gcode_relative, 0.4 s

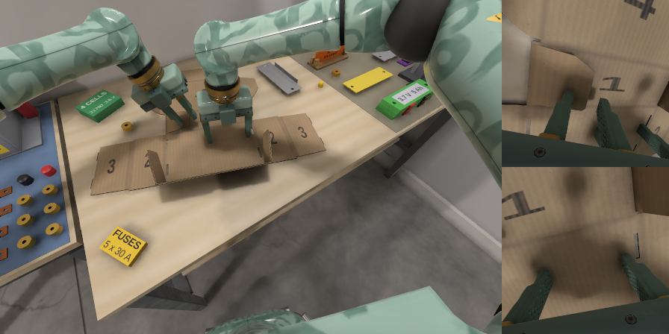R 577 -44 15, 0 0 -100, 0 -100 0, 86. L 644 55 33, 0 -35 -94, 1 -94 35, 31. Base. Camera 203 -16 408, 55 -12 -82, -22 -98 0

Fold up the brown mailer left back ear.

T2 G91 G1 X0.5 Y0.3 Z-1.3 A0.0 B0.0 C0.0 S30.6
